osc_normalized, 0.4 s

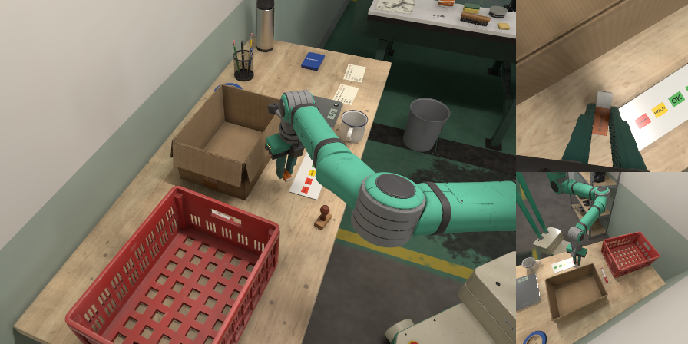R 455 -524 73, 0 -16 -99, -100 -7 1, 21. Camera 854 217 953, -27 -64 -72, -92 39 0

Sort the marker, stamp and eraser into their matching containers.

[-0.516, -0.201, 0.154, 0.064, 0.009, 0.099, 1.00]
